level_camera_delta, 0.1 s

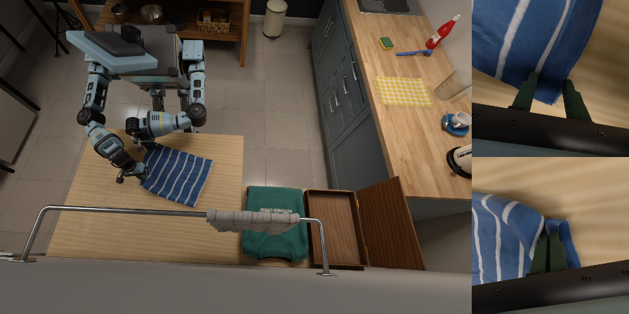R -443 1109 369, 26 94 -21, -97 26 -1, 2. L -444 1116 568, 8 100 0, -100 8 5, 38. Base. Camera 1131, 3 91 42, 100 -4 0

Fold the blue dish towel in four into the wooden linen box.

R500500500500500500498 L500502501500500499501 B485502500
